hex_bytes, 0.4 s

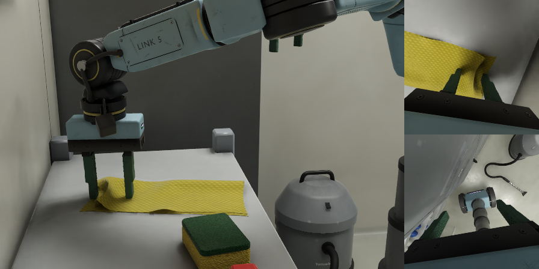R 204 181 1331, 0 100 0, 61 0 79, 110. L -148 339 803, 2 100 0, -100 2 3, 46. Camera 1314, 0 29 96, 100 1 0

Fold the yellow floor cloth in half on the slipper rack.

800800800800800800000803804854800800800941
